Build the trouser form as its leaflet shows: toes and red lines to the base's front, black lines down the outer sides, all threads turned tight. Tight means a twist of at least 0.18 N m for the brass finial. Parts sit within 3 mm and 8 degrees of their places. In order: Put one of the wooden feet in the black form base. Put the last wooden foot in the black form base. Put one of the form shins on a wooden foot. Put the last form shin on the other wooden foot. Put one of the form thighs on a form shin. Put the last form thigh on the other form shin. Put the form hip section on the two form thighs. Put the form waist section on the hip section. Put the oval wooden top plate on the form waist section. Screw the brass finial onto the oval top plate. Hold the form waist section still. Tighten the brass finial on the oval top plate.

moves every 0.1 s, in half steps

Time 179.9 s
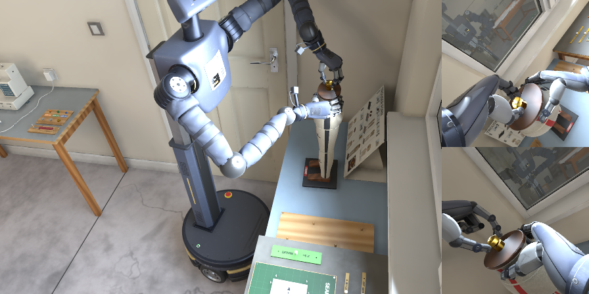C542 R574748577548520586587500451085t515495625i521594626m504595626r487599622l472605601e474744491 L575734583499600501427499568022t516471624i524435626m506435625r490458556l478458551e547666676

L499502502497580501500
L500500500497576501500
L502500501498572499500e502532510
L502500501498574499500e511554505
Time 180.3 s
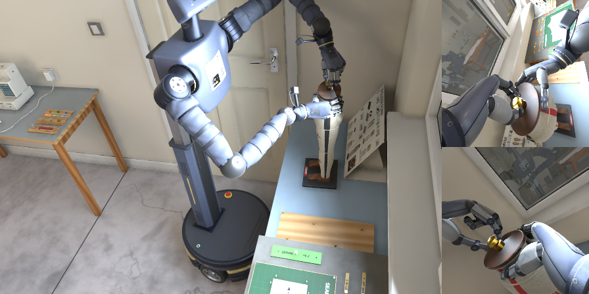C542 R574748577548520586587500451085t515495625i521594626m504595626r487599622l472605601e474744491 L575734583500600501472499596022t516472624i524435626m506435625r490458556l478458551e545671680

L501500503499580502500e520566492
L501500503499584502500e525558477
L500500500500594500500t498490498r500499500
L501500498498604499500
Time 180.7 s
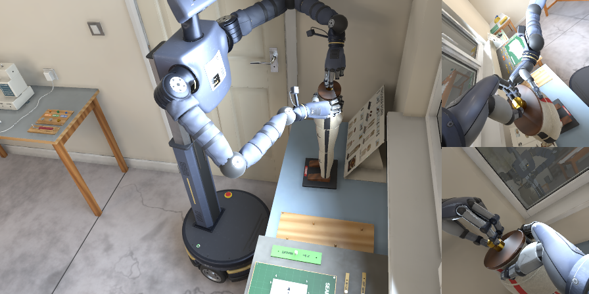C542 R574748577548520586587500451085t515495625i521594626m504595626r487599622l472605601e474744491 L575734583500600501536500593022t515472624i524436626m506435625r490457556l478458551e550682676

L501500498498610499500
L501500498500610500500e541504406
L501502498500610500500
L501500498500610500500t500491498i499504499m500505499e530492396
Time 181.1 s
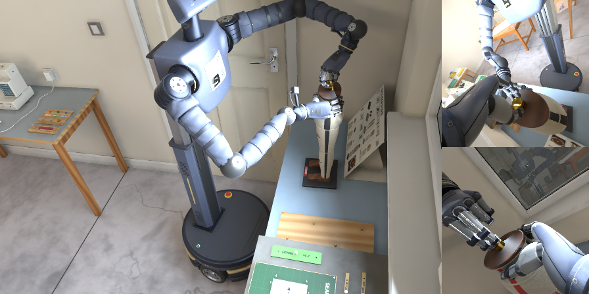C542 R574748577548520585587500451085t515495625i521594626m504595626r487599622l472605601e474744491 L575734583499600499592501539022t514472624i524436625m506435625r490457556l478458551e558684657

L501500498500600500500t500496499i500502499m500502499
L499500497501584498500t500501500i500499500m500499500e513488426
L499502497501552498500t499502500i500498500m500498500
L500502500503518499500t499502500i500497500m500496500
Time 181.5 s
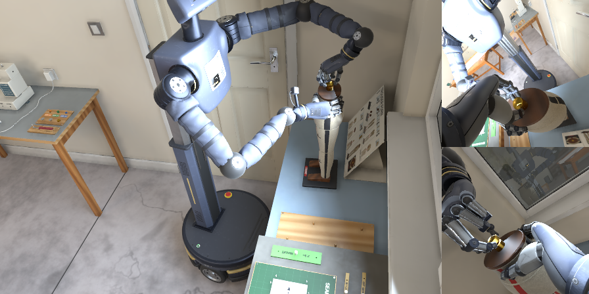C542 R574748577548520586587500451085t515495625i521594626m504595626r487599622l472605601e474744491 L575734582499600499599501489026t515475625i524434626m506434626r490457556l478458551e561683643

L501502503503500499500t499503500i500496500m500495500
Lt500503500i500495500r500502503l501502502
Lr500503504l500501503
Lt500501500r500500505l501502506
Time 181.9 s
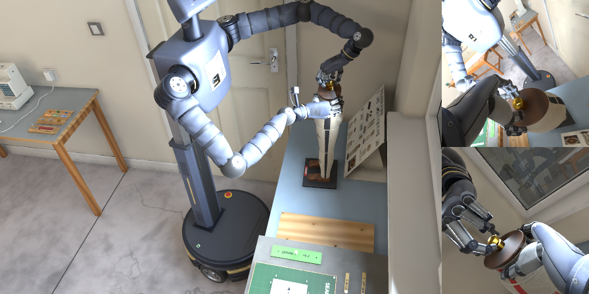C542 R574748577548520586587500451085t515495625i521594626m504595626r487599622l472605601e474744491 L575734582499600500600501491034t515478625i524429625m506429626r490459559l478459553e561683642

Lt500498500i500502500m500502500r500501508l501502507
L502498501499500497500t501494499m500503499r500501505l501501505
L504498502t500497500m500502500r500501503
L502498501501500498500t500491500i500509500m500509500
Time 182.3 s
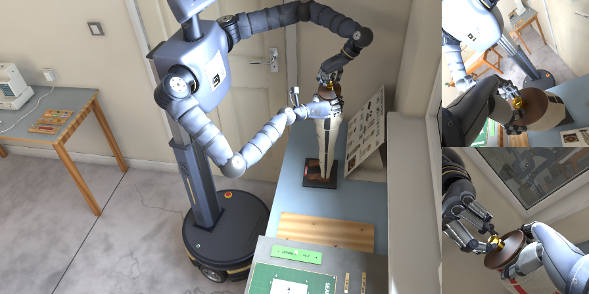C542 R574748577548520586587500451085t515495625i521594626m504595626r487599622l472605601e474744491 L576734582500600500600500491027t515474624i524432625m506432625r490460565l479461559e561683643

Lt500496499i500503499m500502499
Lt502482494i499509497m500508496r500499498l500500498
Lt504468486i497514494m499515492r500500497
Lt505462482i497519493m499519492r500500497l500500497
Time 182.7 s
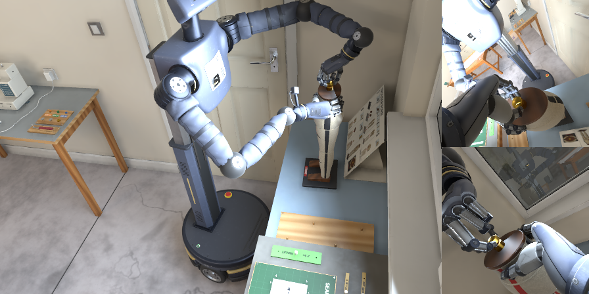C542 R574748577548520586587500451085t515495625i521594626m504595626r487599622l472605601e474744491 L576734582500600500600500491020t515470623i524435625m506434624r490460563l479461558e561683643

Lt504464483m499518492r500500497
L500500500500508500500t504463482i497520493m499519492r500500497l501499498
L500500500500520500500r500500497l501499498
L501500498500530500500r500500497l500499498e500494482
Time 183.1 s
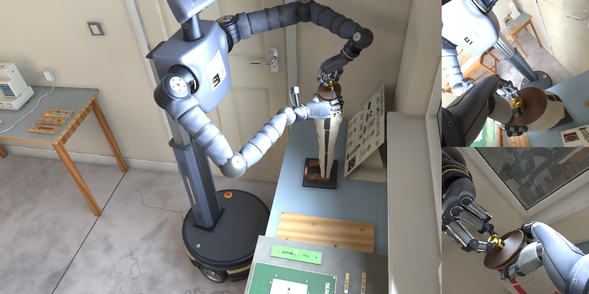C542 R574748577548520586587500451085t515495625i521594626m504595626r487599622l472605601e474744491 L576734583500600500598500481019t515469624i523435625m505435625r490460560l479460555e561683641

L499500497500538500500e499478475
L499500497500540500500r500499498l500500498e497464470
L499500497500540500500e497468471
L499500497500540500500r499499498l500499498e496468473
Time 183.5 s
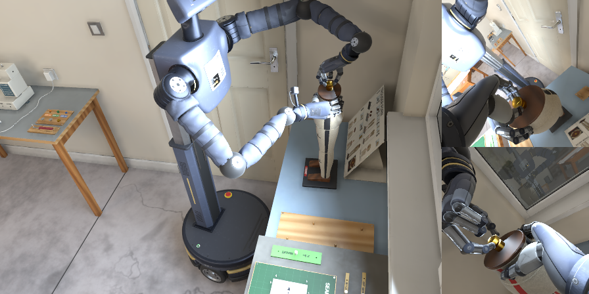C542 R574748577548520585587500451085t515495625i521594626m504595626r487599622l472605601e474744491 L576734582500600500589500454019t516469624i523435625m505435625r490459557l479460552e561677636

L500500500500540500500e496472478
L500500500500540500500
L498500499501540498500t502464482r500498499
L498500499501540498500
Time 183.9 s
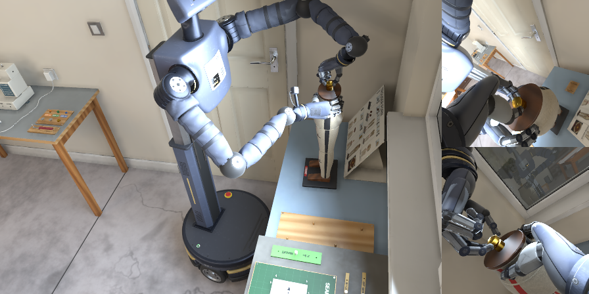C542 R574748577548520586587500451085t515495625i521594626m504595626r487599622l472605601e474744491 L576734582501600500572500430019t516469624i523435625m505436625r490458556l478459551e560673632

L500500500500540500500e496482487
L500500500500536500500e492468485
L498500499500530500500
L500500500500520500500
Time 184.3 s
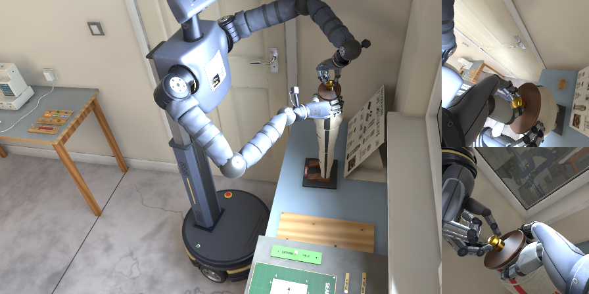C542 R574748577548520585587500451085t515495625i521594626m504595626r487599622l472605601e474744491 L576734582500600500553500415019t517469624i523435625m505436625r490457556l478459551e559669629

Lt500464482m501517492
hold
L500500500
Lt499468486i498518494m500515493
Lt499486496i499508498m500506498
Lt500501500i500499500m499500500
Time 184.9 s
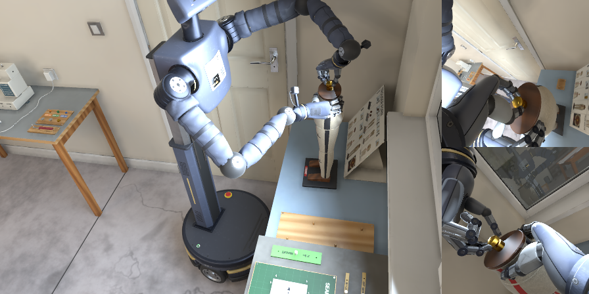C542 R574748577548520585587500451085t515495625i521594626m504595626r487599622l472605601e474744491 L576734582500600500551500414020t517470624i523434625m506435625r490457556l478459551e559669629

Lt500502500i500498500m500498500
Lt500502500i500497500m500497500
Lt500503500i500497500m500496500
Lt499507500i500495500m500494500r500501504l500501502
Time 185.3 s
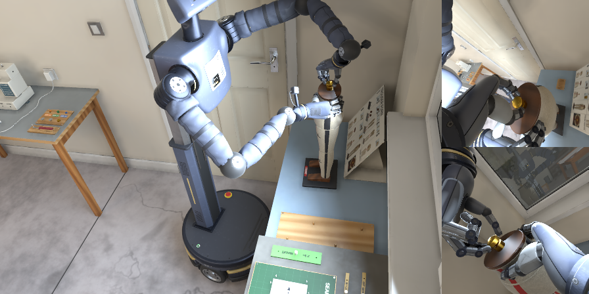C542 R574748577548520585587500451085t515495625i521594626m504595626r487599622l472605601e474744491 L576734582501600500551500414027t518473624i523431625m505432625r490457556l478459551e559669629

Lt498506500i500497500m501495500l501503503
Lt498503500i500499500m501498500r500502507l501502505
Ri500483500m500493499r501494501
Lr500499503l500501503
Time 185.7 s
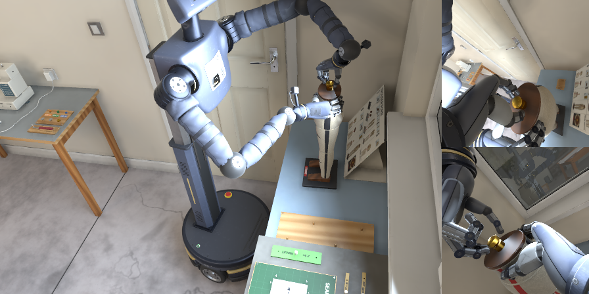C542 R574748577548520585587500451085t515495625i521594626m504595626r488599622l472605601e474744491 L576734582501600500551500414036t516478624i523428625m506428625r490459563l479461556e559669629

Lr500500502l500500502
Lr500500502
Ll500500501
Lr500501501l500500501
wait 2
L497500501500498500500t499499500i500501500m500501500
L497500501500476500500t500497500i500502500
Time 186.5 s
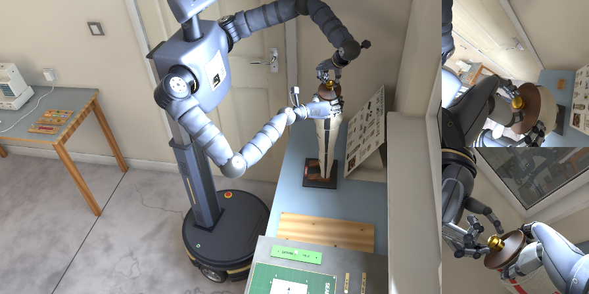C542 R574748577548520586587500451085t515495625i521594625m504595625r488599622l472605601e474744491 L576734582500600500552500414035t515478624i523428625m506428625r490460566l478461559e559669629

L500500500500448500500t500499500i500501500e503508508
L502500501500424500500t500497500i500502500m500501500
L502500501500408500500t500501500i501500500e502506532
L501500503499410502500i500499500
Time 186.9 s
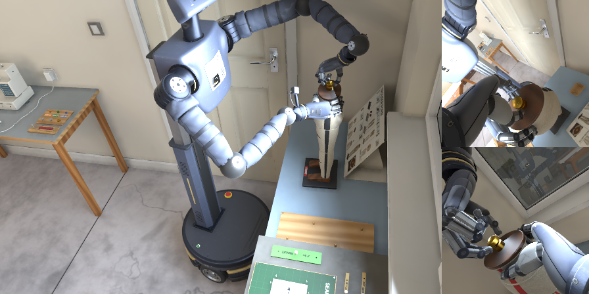C542 R574748577548520586587500451085t515495625i521594625m504595625r488599622l472605601e474744491 L576734582501600501587500450031t515476624i524430625m506429625r490460566l478461559e560671633

L501498503499422502500i500499500
L499500502500452500500
L498500499500480500500
hold
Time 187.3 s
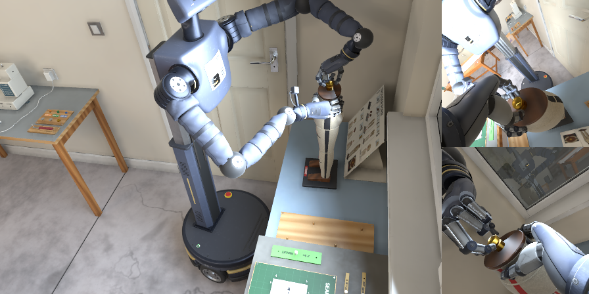C542 R574748577548520586587500451085t515495625i521594625m504595625r488599622l472605601e474744491 L576734583500600501599500486033t515477624i524429625m506429625r490460566l478461559e560672639

hold
hold
L501500503498502499500t500499500i500502500m500502500
Lt500496500
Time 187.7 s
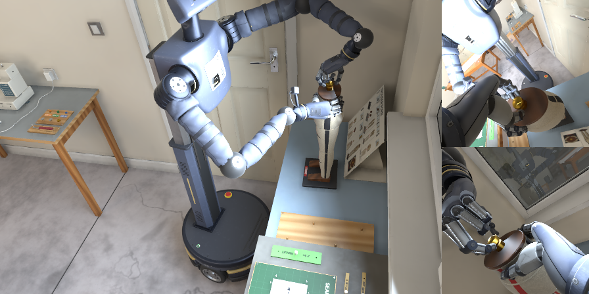C542 R574748577548520586587500451085t515495625i521594625m504595625r488599622l472605601e474744491 L576734582500600500599500486032t515477624i524430625m506430625r490460566l478461559e560672640

L502500501498500499500t501483496i499509498m500508498r500499498l501499498
L500500500t500495500i500507500m500506500r500500501l501500500
Lt500498500i500507500m500506500r500500501
L500500500t501486496i499507498m500507497r500500499l500500499
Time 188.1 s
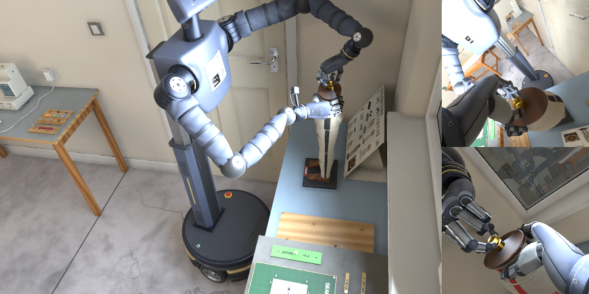C542 R574748577548520586587500451085t515495625i521594625m504595625r488599622l472605601e474744491 L576734582500600499599500486023t515473624i524435626m506434625r490460566l479461559e560672640

Lt503469488i498513495m499512494r500500497l500500498
L501500498500502500500t505462482i498516493m499516492r500500497l501500497
L501500498500510500500t504464483i498517493r500500497l501499497e500492487
L498500499500520500500t504463483i497520493m500519492r500500497
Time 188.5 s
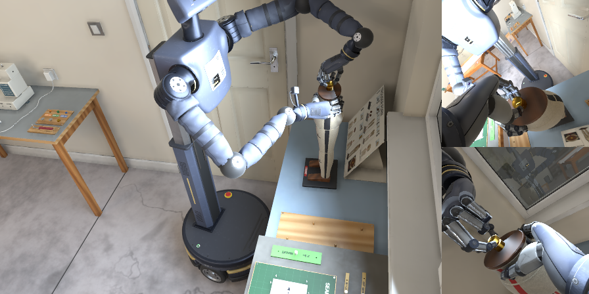C542 R574748577548520586587500451085t515495625i521594625m504595625r488599622l472605601e474744491 L576734582500600499599500483019t516469623i524435625m506435624r490460562l479461556e560672639

L498500499500530500500r500500497l500500498
L498500499500536500500r500500497l500500498
L500500500500538500500
L499500502500538500500i497521492r500499498l500499498
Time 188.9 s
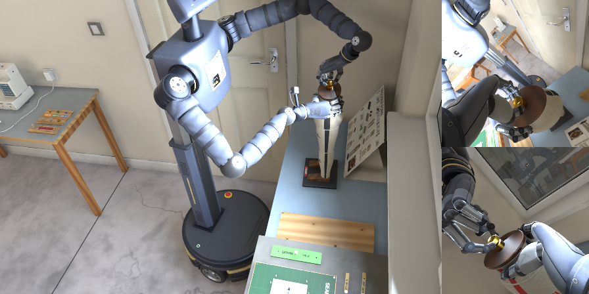C542 R574748577548520586587500451085t515495625i521594625m504595625r488599622l472605601e474744491 L576734582500600499592500460019t520469624i524435625m506436625r490460559l479460553e560672635

Rt501531501i500483501r499495501 L501500503500536500500e500496482
L499500502503536499500t498463482r499499498
L500500500503538499500
L500500500500538500500t497463482r500499499l500499499
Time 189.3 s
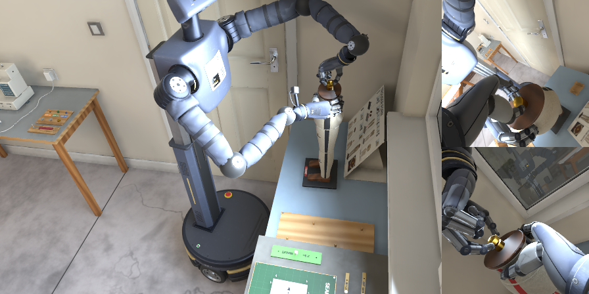C542 R574748577548520585587500451085t515495625i521594626m504595625r487599622l472605601e474744491 L576734582500600500578500438019t521469624i525435625m506436625r490459557l479459552e560671632

Rt500532500i500482501m500492500r500495501 L499500502500534500500e497488487
L501500503501528498500
L501500503501516498500t494463482m499516492r499499499
R499500497 L502500501
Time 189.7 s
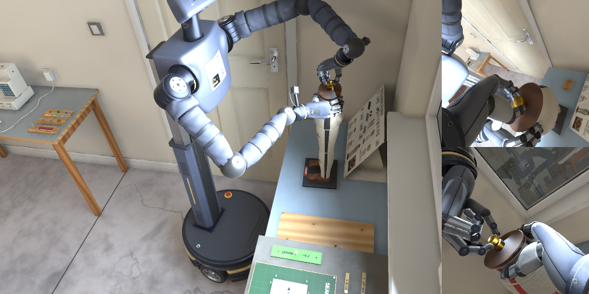C542 R574748577548520585587500451085t515495624i521594626m504595625r488600622l472605601e474744492 L576734582500600499565499424018t522469624i525435625m505437625r490458556l478458551e559670630

L502500501500502500500
L500500500
Lt495472488i497515495m501513494
Lt497490497i499505499m501504498
Lt500501500i500499500m500499500
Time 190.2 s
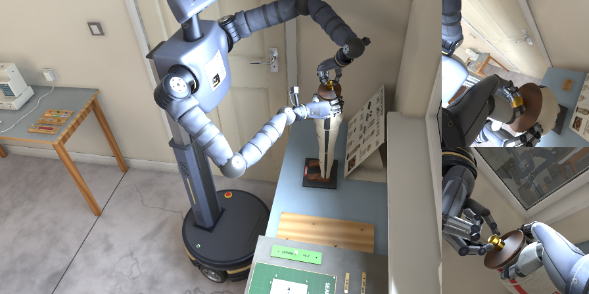C542 R574748577548520585587500451085t515495624i521594626m504595625r488600622l472605601e474744491 L576733582500600499565499424019t522470624i525435625m504437625r490457556l478458551e559670630

Lt500502500i500498500m500498500
Lt499503500i500497500m500497500
Lt499503500i500496500m500496500
Lt496507500i499496500m501493500r500500503l500501504
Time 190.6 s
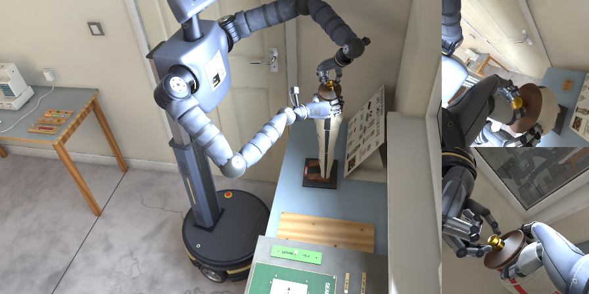C542 R574748577548520585587500451085t515495624i521594626m504595625r488600622l472605601e474744491 L576734582500600500564499424027t521474624i525431625m504432625r490457556l478458551e559670630

Lt495506500i499497500m501495500r500501504l500501503
Lm501497500r500502507l501502506
Lt497501500i499499500m501499500r500501504l500501503
Lr500499503l500500503
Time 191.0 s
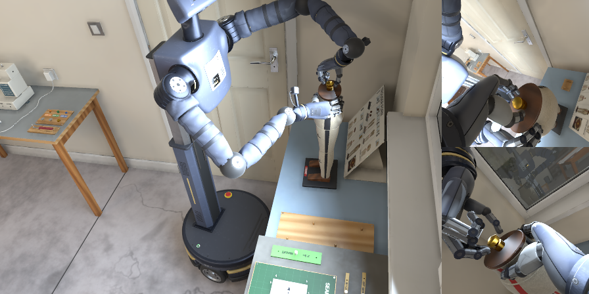C542 R574748577548520585587500451085t515495624i521594626m504595625r488600622l472605601e474744491 L576734582500600499564499424036t516479624i524428625m506428625r490459563l478460557e559670630

Lr500500502l500500502
Lr500500502
Ll501500501
Lr500501501l501500501
L500500500500496500500t499501500r500501501
L500500500500476500500t500496500i500502500m500501500
